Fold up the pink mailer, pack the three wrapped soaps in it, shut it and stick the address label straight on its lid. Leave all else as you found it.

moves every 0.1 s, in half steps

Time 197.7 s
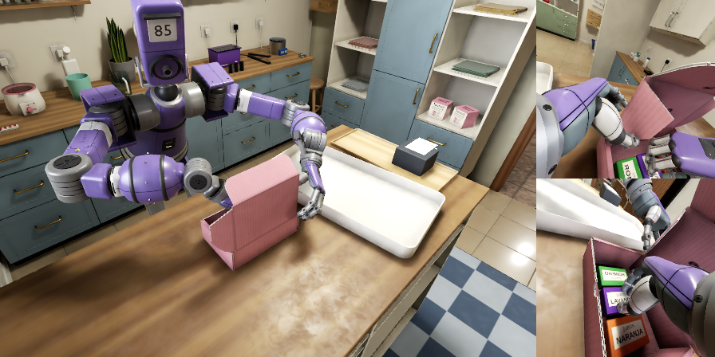C536 R489661412509600500599491509021t515529625i521565625m504565625r488566621e388614399 L520642409435554446436500577061t515494624i521418625m504418625r488417621e529630527

L509500455t503498500
L514500462t502496500
L511500476t502495500
L508502489t501494500
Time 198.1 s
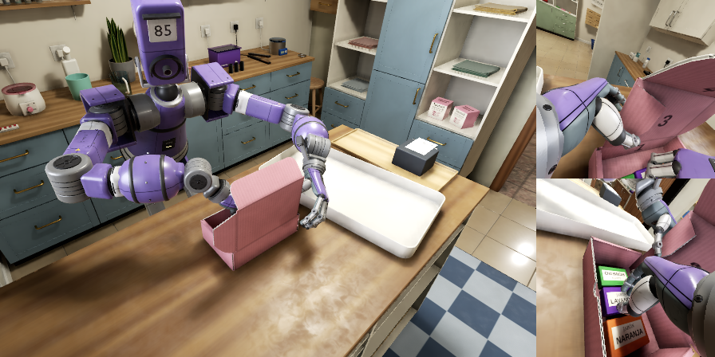C536 R489661412509600500599491509021t515529624i521565625m504565625r488566621e388614399 L521642402435554447436500577061t516494624i521418625m504418625r488417621e528630520

Rt501497501 Lt501493500
L498502512t501493500
L488502538t501493500e509492547
Rt501497501 L496502560t500494500e511490566
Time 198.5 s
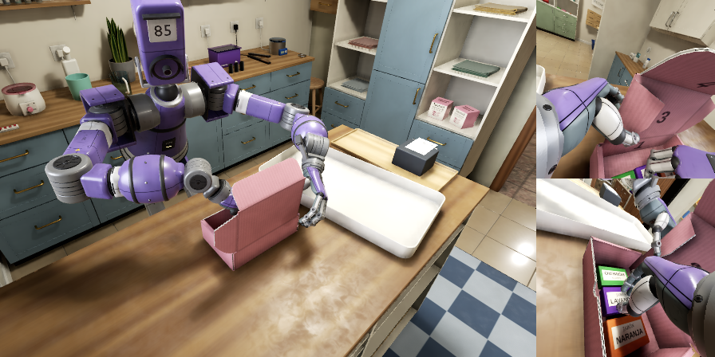C536 R489661412509600500599491509021t515529624i521565625m504565625r488566621e388614399 L520642405436554446436500577056t517489624i521418625m504418625r488417621e528630524

L516502571e508492571
R500516500 L538504567t499497500
R500506500t501496501 L556502556t499500500
R500484500 L543500548501506494500t499495500i500506500m500505500r500506500
